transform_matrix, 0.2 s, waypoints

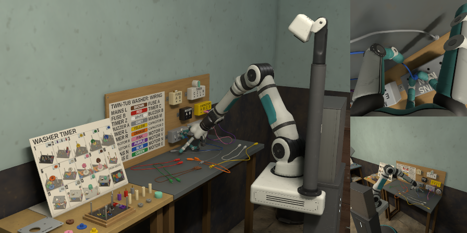R 674 -307 43, 71 -11 -70, 69 -12 71, 49, tips 0 -29 133, 113 -37 129, 11 32 132, -12 33 132, -109 -35 133. Base. Camera -268 1811 721, 42 -88 -22, -90 -43 0
matrix: 0.159 0.691 0.705 0.674 0.987 -0.115 -0.110 -0.307 0.005 0.714 -0.700 0.043; gripper: 0.049; thumb: 0.000 -0.029 0.133; index: 0.113 -0.037 0.129; middle: 0.011 0.032 0.132; ring: -0.012 0.033 0.132; little: -0.109 -0.035 0.133
base: 0.000 0.000 0.000

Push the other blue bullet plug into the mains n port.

matrix: 0.159 0.687 0.710 0.672 0.987 -0.112 -0.112 -0.307 0.002 0.718 -0.696 0.049; gripper: 0.054; index: 0.113 -0.036 0.129; middle: 0.003 0.038 0.132; ring: -0.003 0.039 0.131; little: -0.113 -0.036 0.129
